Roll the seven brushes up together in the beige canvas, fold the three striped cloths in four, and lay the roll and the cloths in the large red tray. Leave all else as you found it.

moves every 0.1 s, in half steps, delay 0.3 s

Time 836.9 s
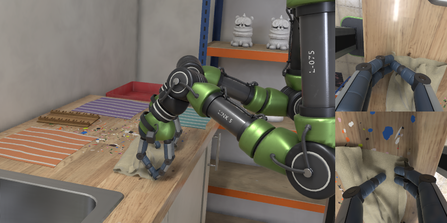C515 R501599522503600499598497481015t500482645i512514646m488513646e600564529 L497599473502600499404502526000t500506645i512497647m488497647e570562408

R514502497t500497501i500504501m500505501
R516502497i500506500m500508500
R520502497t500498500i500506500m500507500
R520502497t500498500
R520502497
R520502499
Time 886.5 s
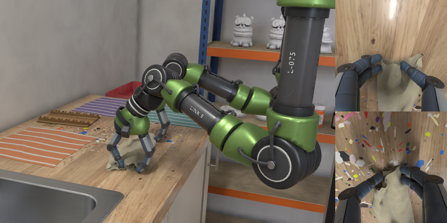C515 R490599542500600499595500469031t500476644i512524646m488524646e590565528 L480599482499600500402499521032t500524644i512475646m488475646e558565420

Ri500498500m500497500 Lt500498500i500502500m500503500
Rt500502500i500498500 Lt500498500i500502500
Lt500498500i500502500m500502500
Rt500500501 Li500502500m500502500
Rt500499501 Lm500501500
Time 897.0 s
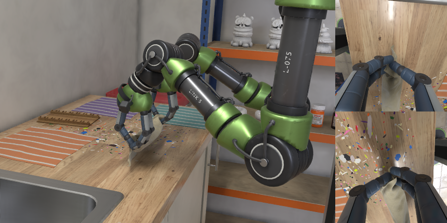C515 R499584539500600500591500458000t500493643i512507645m488508645e593565528 L482584482500600500405500532000t500505643i512497644m488492646e556565423

R488514505 L488514503
R484516505 L486516503
R482516505 L482516505
R482516505 L480516505500500502500
R480516505 L478516505
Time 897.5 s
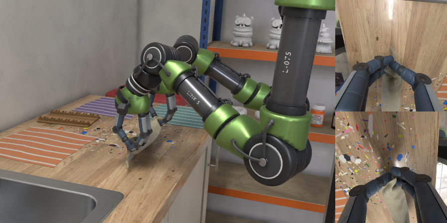C515 R497586539500600500591500458000t500493643i512507645m488508645e592565528 L480586482500600500405500532000t500505643i512497644m488492646e555565424

R478516505 L478516505
R478514507 L478514507
R478514507 L478516507
R478514507 L478514507
R478516505 L478514507
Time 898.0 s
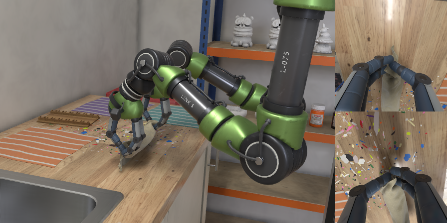C515 R493589540500600500591500458000t500493643i512507645m488508645e589565528 L476589484500600500405500532000t500505643i512497644m488492646e553565425

R478516505 L478514505
R478516505 L480516505
R480514507 L480516505
R482514505 L484516505
R486514505 L486514505
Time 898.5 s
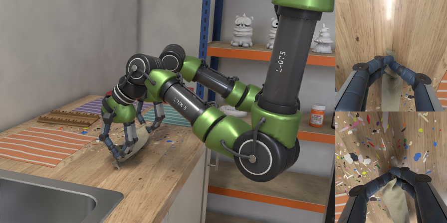C515 R489593542500600500591500458000t500493643i512507645m488508645e585565528 L471593485500600500405500532000t500505643i512497644m488492646e550565427

R490512503 L490512503
R494510502 L492510503
R496508500 L496508500
hold
hold
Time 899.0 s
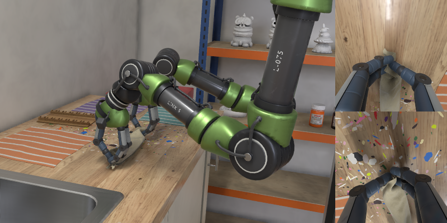C515 R484596543500600500591500458000t500493643i512507645m488508645e583565529 L467596486500600500405500532000t500505643i512497644m488492646e549564429

hold
hold
hold
hold
R502498500t500506497i500496498m500495498 Lt500494497i500502499m500507497
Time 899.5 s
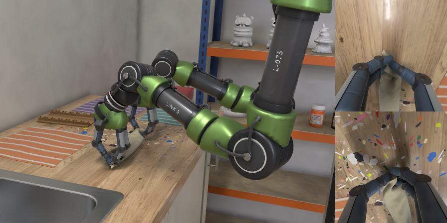C515 R484597544500600500591500458000t500493643i512507645m488508645e582565529 L466597487500600500405500532000t500505643i512497644m488492646e548564429

R502496500t500498500i500503500m500502500 L502496500t500503500i500494501m500499499
R502492502t500488502i500513501m500511501 L502492498t500515502i500485502m500490500
R502486502t500483503i500516502m500515502 L500486496t500519502i500483502m500486500
R502480502t500485502m500513501 L500480496t500517502i500485502m500486501
R502474502t500492501 L500474496t500509501m500492501
R500468500m500503500 L498468496
R496462500500498500500 L496462496
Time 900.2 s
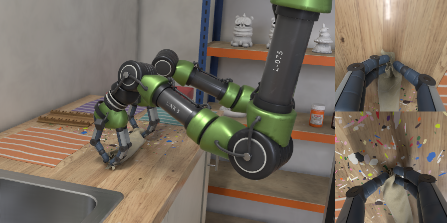C515 R484596544500600500591500458015t500484645i512516646m488516646e582565529 L466596486500600500405500532013t500516644i512485646m488485646e548564429

R490456501 L490456497500498500500
R484454501500498500500 L484454499
R472456500500496500500 L470456502
R458460499 L458460503500498500500
R444468496500496500500 L446468506
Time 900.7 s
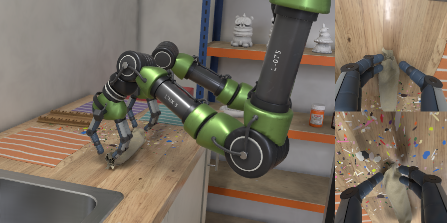C515 R483590544500600500591500459030t500476646i512523647m488523647e579564529 L465590486500600500405500531030t500524645i512477647m488477647e546564430

R433474492500496500500 L438474508
R425480491500496500500 L431480513500498500500
R419482489500496500500 L425482515
R413486490500496502500 L419486515
R409488492500496502500 L415490518
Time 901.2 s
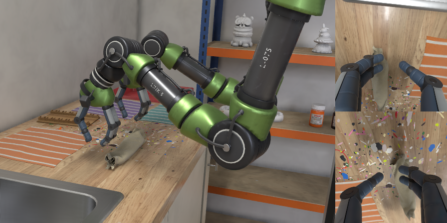C515 R474583544500600500592500461030t500476646i512523647m488523647e568562530 L456583487500600500405500530030t500524645i512477647m488477647e538562436

R407492494500496502500 L413494520
R406496496500494502500 L411496520
R408500498 L413500520500498500500
R410504500500496502500 L415502520
R414508502500496500500 L419506519500498502500
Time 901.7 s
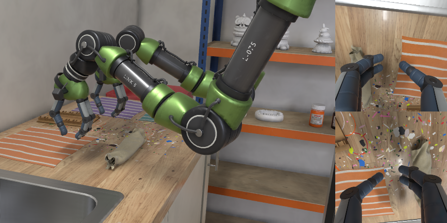C515 R455580542500600500593500464030t500476646i512523647m488523647e552557531 L439580490500600500404500530030t500524645i512477647m488477647e524557443

R418510503500496500500 L423508519
R424510505500496502500 L431512519
R432512505500496502500 L435512516
R440514506 L443514516
R446516508500496502500 L449516513
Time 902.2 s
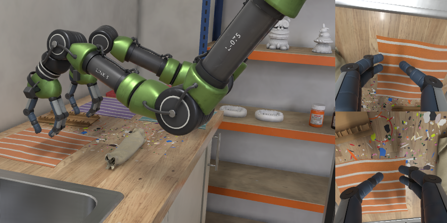C515 R436582542501600500594499467030t500476646i512523647m488523647e536548531 L421581495501600500404501529030t500525645i512477647m488477647e510549449

R456520507 L459522511
R464524506 L467524510
R474524504 L474526508
R480524503 L478522505
R484520503 L484520503
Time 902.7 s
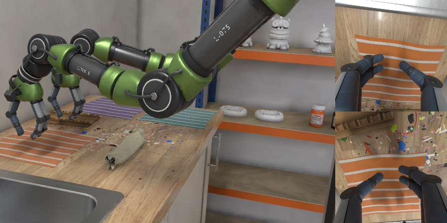C515 R423585544501600500595499469030t500476646i512523647m488523647e526540533 L409585498500600500404500529030t500525645i512477647m488477647e501542452

R488516503 L488516503
R494510502
hold
hold
hold
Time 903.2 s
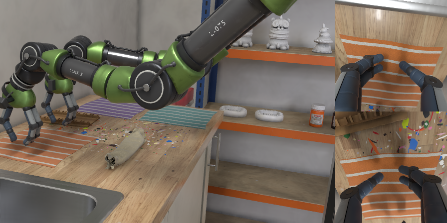C515 R418590544501600500595499470030t500476646i512523647m488523647e522536533 L404590499500600500404500529030t500525645i512477647m488477647e498538454

hold
hold
R502504500 L502506500
R502512500 L500512500
R502518500 L500520500500500498500
R502524500500498498500 L500522500
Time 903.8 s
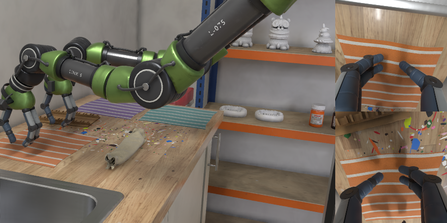C515 R418591545500600500595500470030t500476646i512523647m488523647e521535533 L403591499500600500404500529030t500525645i512477647m488477647e498538454

R502526500 L500526500
R502524500500500498500 L500524500500500498500
R502522500 L500522498
R502518500 L500516498
R502512500 L502512498
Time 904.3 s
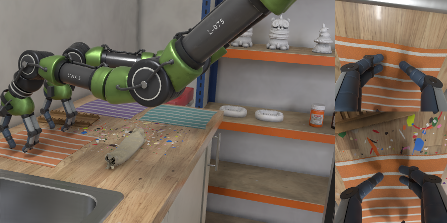C515 R417595545501600500596499470030t500476646i512523647m488523647e521535533 L403595500501600500404501529030t500525645i512477647m488477647e497537454

L502508500
R502502500
hold
Lt500499500
R502502500498500498500
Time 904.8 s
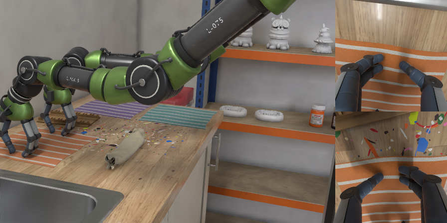C515 R417599545501600500595499470030t500476646i512523647m488523647e520534533 L403599500502600500404502529030t500524645i512477647m488477647e496536455

hold
hold
Rt500499500
Rt500504500i500495500m500495500 Lt500495500i500505500m500505500
hold
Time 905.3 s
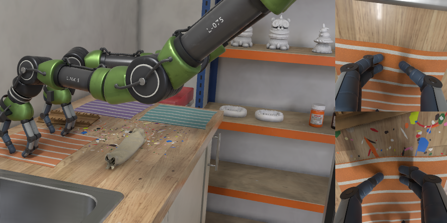C515 R417599545502600499595498470029t500477645i512523647m488523647e519533534 L403599500502600500404502529030t500524645i512477647m488477647e495536455

Rt500504500i500495500m500495500 Lt500495500i500505500m500505500
Rt500504500i500494500m500495500 Lt500495500i500505500m500505500
Rt500504500i500495500m500495500 Lt500495500i500505500m500505500
Rt500504501i500494500m500495500 Lt500495500i500505500m500505500
Rt500504501i500494500m500495500 Lt500495500i500505500m500506500
Rt500504500i500494500m500495500 Lt500495500i500505500m500506500
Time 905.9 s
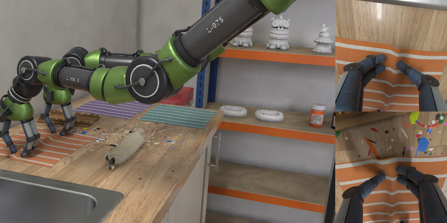C515 R417599545502600499595498470020t500481645i512517647m488518647e519533534 L402599500501600500404502529019t500519645i512482647m488482647e495536455

Rt500505500i500494500m500495500 Lt500495500i500505500m500506500
Rt500505500i500494500m500494500 Lt500495500i500505500m500506500
Rt500505500i500494500m500494500 Lt500495500i500505500m500506500
Rt500505500i500494500m500494500 Lt500495500i500505500m500506500
R504502500t500505500i500493499m500494500 Lt500494500i500506500m500506500
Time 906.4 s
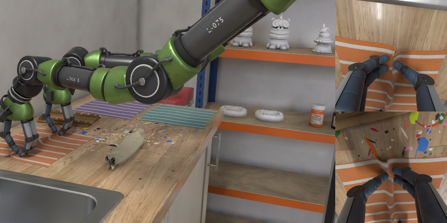C515 R417599545502600499595498470006t500487645i512510647m488511647e519533534 L403599500502600500404502529006t500512646i512488647m488489647e495536455

Rt500506500m500494500 Lt500494499i500506499m500507499
Rt500504498i500495498m500497498 Lt500498499i500506500m500503499
Rt500508497i500492497m500493497 Lt500495498i500502499m500505498
Rt500512494i500489495m500490495 Lt500491496i500504498m500508497
Rt500512495 Lt500488495i500506497m500510496
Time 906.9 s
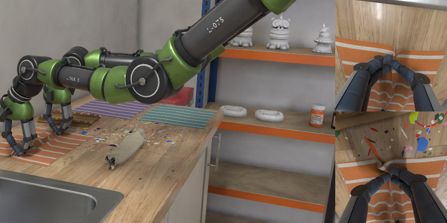C515 R417598545502600499595498470000t500491647i512505648m488505648e519533534 L403598500501600500404501529000t500507647i512495647m488494648e495536455

L504504498i500506497
hold
hold
Rt500513494i500488495m500489496 Lt500487494i500507497m500511495
Rt500518491i500484492m500485493 Lt500482491i500511495m500515493
Rt500520490i500483492m500484493 Lt500481490i500512494m500516492
hold
Lt500481490m500516492
Rm500484492
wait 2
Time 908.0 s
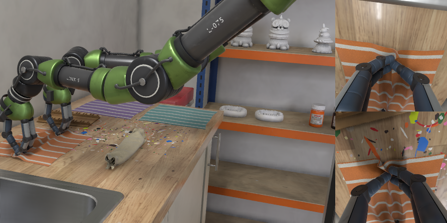C515 R417599545502600499595498470000t500491646i512503648m488504647e519533534 L402598500501600500404501529000t500506646i512498646m488495647e495536455

R504498500 L504500498
R504494500 L504494498
R504486502502500502500 L504486498
R504478502 L504478498500500502500
R504468500502500504500 L504470498
R504462498 L504464498500500504500
R504456498500500504500 L504458500
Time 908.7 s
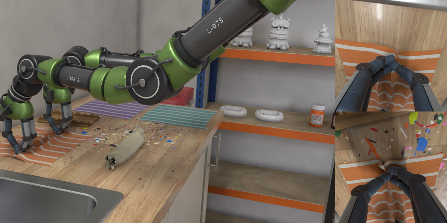C515 R417598545502600499595498470000t500492646i512503648m488504647e519533533 L402597500501600500404501529000t500503645i512499646m488498646e496536455

R504454500500500504500 L502452500500500504500
R502450500502500506500 L502448500502500506500
R502446500503500508500 L502446500503500508500t500502501i500497501m500498501
R500444500503500510500 L500444500503500510500
R498444500503500510500 L498444500503500510500
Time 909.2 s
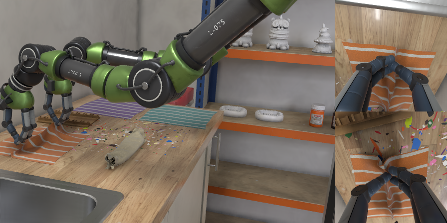C515 R417590545499600500595501470000t500492646i512503648m488504647e521536533 L403590500499600500404499529000t500503645i512499646m488498646e497538454

R496446502503500510500 L496446502503500510500t500499499i500500501
R494448502503500510500 L494450502503500510500t500500499i500501500
R492454503503500510500 L492454503503500508500i500499500
R492458503503500508500 L492458503503500508500i500500499
R492464503502500506500 L494462502503500508500t500498499m500501499
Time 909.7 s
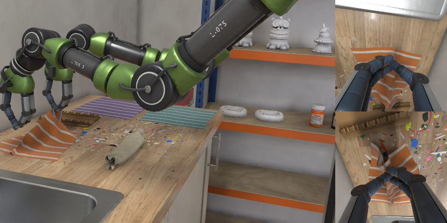C515 R416579545492600502595508470000t500492646i512503648m488504647e523537533 L402579500492600502404492528000t500505646i512496647m488496647e499539453

R494468502502500506500 L496470502i500501500
R496476502 L496476502502500504500t500497499m500501499
R498482502502500504500 L498482502502500504500
L500488500
Lt500498500
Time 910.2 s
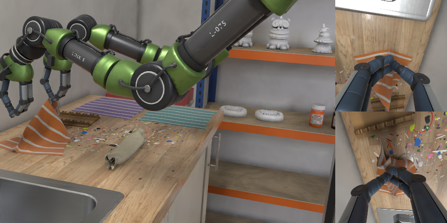C515 R414572546487599504595513470000t500492646i512503648m488504647e523537533 L400572500487599504405487528000t500505645i512497646m488497646e498539454

hold
Lt500499500m500501500
Li500501500
Lt500500499i500500499m500501500
Li500499500m500501500
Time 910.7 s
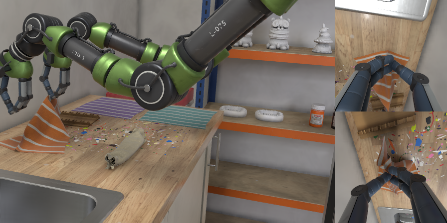C515 R414569546486599505594515470000t500492646i512503648m488504647e523537533 L399569501486599505405485528000t500505646i512497646m488496646e498539454

Li500500499
L502498500t500498499i500501500m500501499
hold
Lt500497499m500501499
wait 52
R502500500 L504504502498498498500t500499500i500501500m500501500
R504504500500500498500 L504508506t500508501i500492501m500492501
R504510502498500496500 L507516510498498496500t500518501i500485501m500485501
R504514502 L507520514500498496500t500521500i500480500m500481500
R506518504498500496500 L507526518500498494500t500521500i500479500m500479500
R506522504498500494500 L509532519497496492500i500484500m500484500
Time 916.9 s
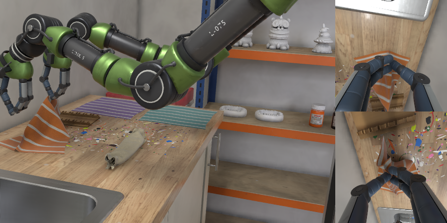C515 R414570546486599504594514470000t500492646i512503648m488504647e523537533 L399570501487599504405486527000t500508646i512494647m488493647e498539454

R508524503497500492500 L509534521497496490500i500490500m500490500
R506524504497500492500 L511538521497496490500
R508526503497500492500 L511540521497496492500
R508524505498500494500 L511540519497496492500
R508524505498500494500 L511536519497496492500
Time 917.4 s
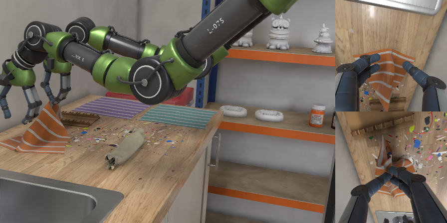C515 R415575547491600503595510470000t500492646i512503648m488504647e522536533 L401577505492600502404492526045t500532646i512470647m488470647e497537456

R506522506498500494500 L511536517497498492500
R506522504500500494500 L511532513498498494500
R506518502500500496500 L509528511500498494500
R506514502500500496500 L507520510500498496500
R506510502 L507516508
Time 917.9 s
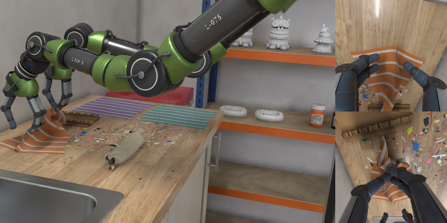C515 R416580548495600501595505470000t500492646i512503648m488504647e521535534 L403585509498600500403498523046t500532646i512469647m488469647e496533460

L506508504500500498500
R504502500
hold
hold
hold
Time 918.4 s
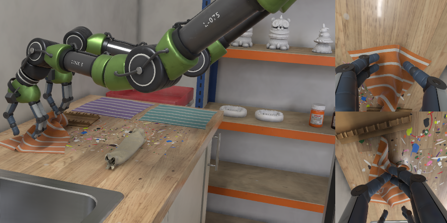C515 R416583548498600501595502470000t500492646i512503648m488504647e521535535 L404589511501600500403501522046t500532646i512469647m488469647e495531461

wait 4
L502504498
L502514500
L502524500
L502528502
L502530502
L502530502
L502526500
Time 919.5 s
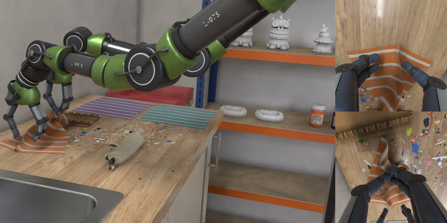C515 R416583548498600501595502470000t500492646i512503648m488504647e521535535 L404591511501600500403501523046t500532646i512469647m488469647e494531461

L504522500
L502514500
L502508500
hold
L504502498
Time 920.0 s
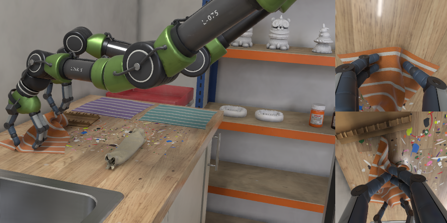C515 R416583548498600501595502470000t500492646i512503648m488504647e521535535 L403598512501600500403501523046t500532646i512469647m488469647e493530462

Lt500501500
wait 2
Lt500495500i500505500m500505500
hold
Lt500495500i500505500m500506500
Lt500495500i500505500m500506500
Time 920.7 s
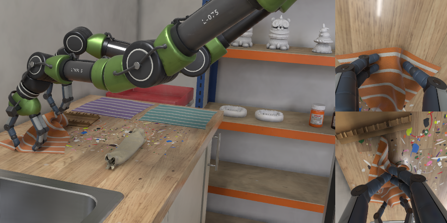C515 R416583548498600501595502470000t500492646i512503648m488504647e521535535 L403599512501600500403501523046t500532646i512469647m488469647e493529462

Lt500495500i500505500m500506500
Lt500495500i500505500m500506500
Lt500495500i500505500m500506500
Lt500495500i500505500m500506500
Lt500495500i500505500m500506500
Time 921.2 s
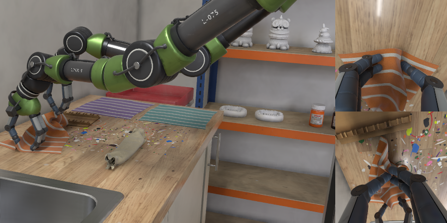C515 R416583548498600501595502470000t500492646i512503648m488504647e521535535 L403599512501600500403501523034t500526646i512475647m488476647e493529462

Lt500495500i500505500m500506500
Lt500495500i500505500m500506500
Lt500495500i500505500m500506500
Lt500495500i500505500m500506500
Lt500495500i500505500m500506500
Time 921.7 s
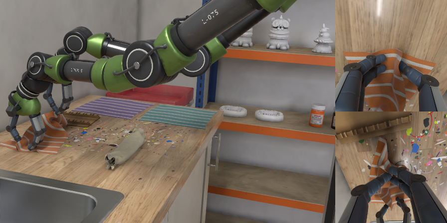C515 R416583548498600501595502470000t500492646i512503648m488504647e521535535 L403599512501600500403501523017t500518645i512482647m488485647e493529462

Lt500495500i500505500m500506499
Lt500495500i500505500m500507499
Lt500494500i500505500m500507499
Lt500495500i500505500m500506500
Lt500499500i500506500m500506500
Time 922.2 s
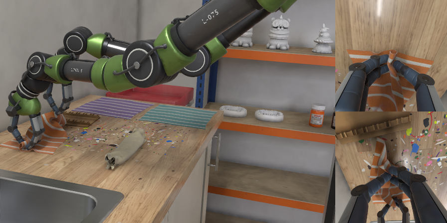C515 R416583548498600501595502470000t500492646i512503648m488504647e521535535 L403599512501600500403501523005t500512646i512489647m488491647e493529462

Li500506499m500506499
Li500507499m500503498
Lt500493497i500503498m500505497
Lt500490496i500505497m500508496
Lt500488495i500506496m500510496
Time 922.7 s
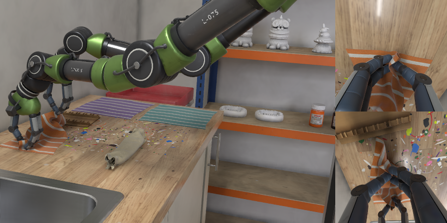C515 R416583548498600501595502470000t500492646i512503648m488504647e521535535 L403598512501600500403501523000t500510647i512494648m488496648e493529462

hold
hold
hold
Lm500509496
Lt500485493i500509496m500513494
